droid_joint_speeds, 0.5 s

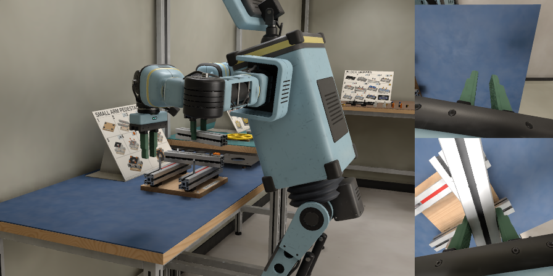R joints 114 31 -100 118 -89 83 105, 389 -98 179, 0 -2 -100, -31 -95 2, 40. L joints 114 94 -92 134 92 -93 26, 302 414 212, 0 0 -100, 23 97 0, 22. Torso joints 467. Base. Camera -474 1698 525, 41 -89 -17, -91 -42 1

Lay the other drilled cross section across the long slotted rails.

[-0.09, -0.75, 0.05, -0.66, 0.02, -0.01, -0.48, 1.00, 0.00, -0.01, 0.00, 0.00, 0.00, 0.00, 0.01, 0.80, 0.001, 0.000, 0.000, 0.000]
